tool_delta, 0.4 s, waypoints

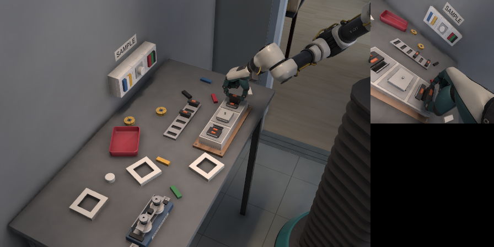R 182 955 1176, 0 100 0, -89 0 46, 26, tips 14 18 124, 15 73 125, 6 45 63, -10 43 56, -22 41 51. Base. Camera 1042, 0 68 73, 100 0 0

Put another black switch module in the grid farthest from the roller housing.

R500500511500500500485t501514497i502486497m500500500r500500500l501499501 B500500500
